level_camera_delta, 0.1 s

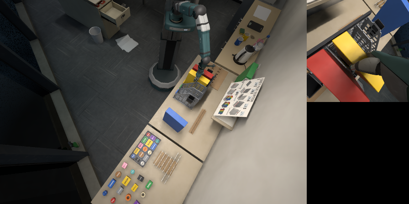R 496 1195 778, 31 80 51, -41 60 -69, 66, tips 40 55 116, 24 138 104, 4 134 117. Base. Camera 2286, 3 93 36, 100 -3 0

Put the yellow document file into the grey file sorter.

R504496503500499500485t494517490i501497503m500500500 B500500500
